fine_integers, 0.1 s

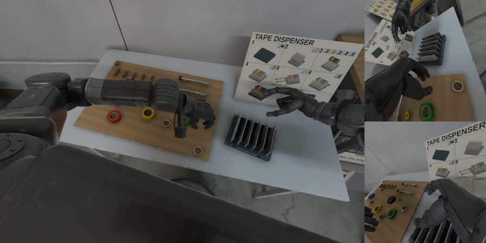R 475 -169 191, -18 83 -53, 98 18 -6, 74, tips 15 2 124, 23 91 125, 6 91 125, -10 40 66, -21 39 59. L 337 41 143, 3 -2 -100, -50 87 -3, 20, tips 15 -29 125, 24 -65 126, 6 -64 126, -10 -40 66, -21 -40 59. Base. Head 19 61. Camera 59 16 673, 45 16 -88, 32 -95 -1
47537,-16943,19112,-14518,-16826,-7379,7419,1526,225,12428,2334,9141,12532,579,9148,12530,-996,4007,6562,-2098,3923,5937,33726,4080,14280,-8082,30152,-423,2041,1522,-2912,12470,2354,-6470,12556,586,-6435,12556,-989,-4038,6568,-2111,-3961,5929,0,0,0,3255,10616

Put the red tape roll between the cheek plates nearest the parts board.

47487,-16890,19134,-14532,-16833,-7379,7403,1524,221,12427,2312,9153,12531,585,9132,12528,-1004,4011,6585,-2067,3926,5936,33672,4120,14312,-8079,30152,-450,2050,1530,-2925,12470,2351,-6475,12554,584,-6440,12554,-994,-4028,6563,-2083,-3959,5930,-1246,4999,-457,3258,10609
